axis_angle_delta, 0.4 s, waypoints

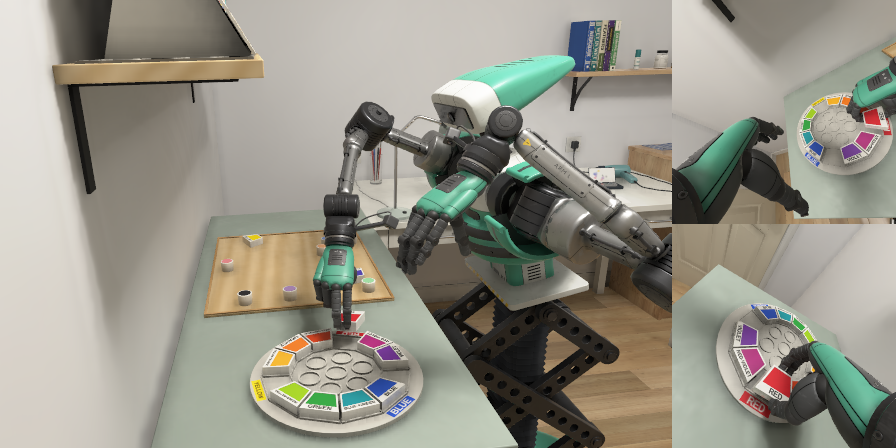R 457 213 68, -1 0 -100, 29 96 0, 40, tips 16 19 124, 24 74 125, 7 74 125, -10 43 56, -22 42 51. L 336 387 255, 0 0 -100, -96 -29 0, 96, tips 15 12 123, 21 -106 124, 4 -106 125, -13 -107 122, -28 -104 102. Base. Camera 592 1138 570, -12 -94 -32, -99 14 -2

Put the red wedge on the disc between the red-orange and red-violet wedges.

right position: 0.2 1.0 -0.8; rotation: 0.14 -0.08 -0.99 3.0; gripper: 2.6; thumb: 0.3 2.9 -0.8; index: -0.1 -1.5 -0.3; middle: -0.1 -1.5 -0.4; ring: 0.0 0.0 0.0; little: 0.1 -0.1 0.1
left position: 0.0 -0.1 0.0
base: 0.0 0.0 0.0
